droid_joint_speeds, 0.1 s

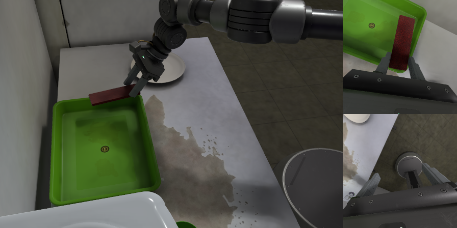R joints 142 -15 -115 79 -59 56 -171, 448 89 1129, 0 0 -100, 0 -100 0, 110. L joints 92 33 -114 56 -66 -22 -9, 707 510 839, 33 49 -81, 84 -55 1, 45. Torso joints 661. Camera 181 1109 1521, 38 -60 -71, -83 -56 3

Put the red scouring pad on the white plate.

[0.00, 0.00, 0.00, 0.00, 0.00, 0.00, 0.00, 0.00, -0.04, -0.37, 0.15, 0.05, -0.31, -0.06, 0.32, 0.67, 0.000]
